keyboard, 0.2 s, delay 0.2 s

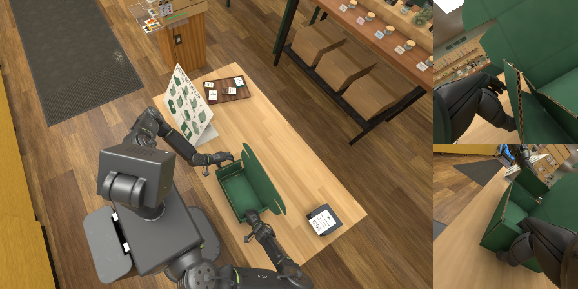R 173 1203 167, -8 100 5, -27 -7 96, 8, tips 12 25 104, 18 44 105, 4 47 105, -10 50 102, -23 67 92. L 73 1147 447, 46 89 -4, -81 40 -43, 65, tips 13 -1 105, 17 -79 105, 3 -78 106, -11 -78 102, -24 -79 90. Base. Camera 1219, 1 90 44, 100 -1 0

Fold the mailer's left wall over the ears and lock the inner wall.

R> x8 L> d6 r3 s16 i3 e7 j1 x1 index 1 1 1
